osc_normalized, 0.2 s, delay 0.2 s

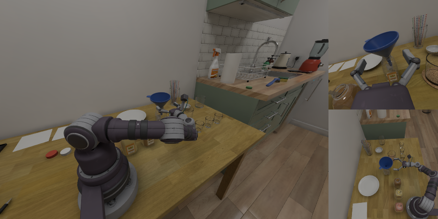R 317 172 908, 6 100 0, 100 -6 0, 89. Camera 47 -262 1155, 45 76 -47, 86 -51 0

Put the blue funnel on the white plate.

[0.008, 0.142, -0.044, 0.000, 0.000, 0.000, -0.70]
